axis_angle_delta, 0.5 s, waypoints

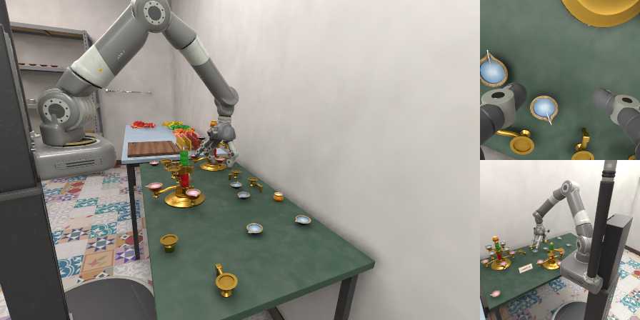R 580 -98 149, -6 1 -100, -23 97 3, 67, tips 0 -46 176, 30 124 157, 0 44 178, -30 124 158. Base. Camera -24 -896 455, 64 71 -28, 75 -66 5

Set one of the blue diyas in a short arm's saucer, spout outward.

position: 8.9 -0.5 -9.1; rotation: 0.18 -0.38 0.91 26.7; gripper: 6.7; thumb: 0.0 -0.1 0.0; index: 0.0 -0.1 0.1; middle: 0.0 0.0 0.0; ring: 0.0 0.1 -0.1
base: 0.0 0.0 0.0
